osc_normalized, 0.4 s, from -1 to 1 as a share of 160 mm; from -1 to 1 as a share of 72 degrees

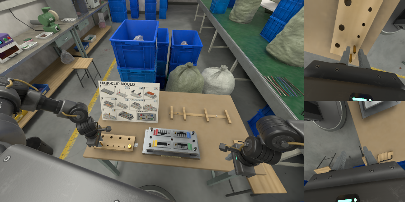R 363 -279 185, 0 0 -100, 100 9 0, 52. L 318 413 66, 0 0 -100, -94 -33 0, 26. Base. Camera 125 23 800, 63 19 -75, 29 -96 0

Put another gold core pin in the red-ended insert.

[0.000, 0.000, 0.000, 0.000, 0.000, 0.000, 0.06, 0.002, -0.002, -0.002, 0.000, 0.000, 0.000, 1.00, 0.000, 0.000, 0.000]
